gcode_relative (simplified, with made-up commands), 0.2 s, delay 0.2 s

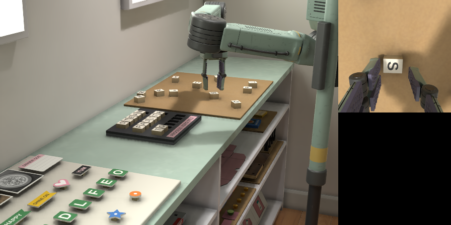R 633 94 58, -1 0 -100, 35 94 0, 39. Base. Camera -855 1239 547, 80 -52 -30, -54 -84 0

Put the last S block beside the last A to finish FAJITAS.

G91 G1 X-0.1 Y-0.4 Z-1.0 A0.0 B0.1 C-0.2 S39.1
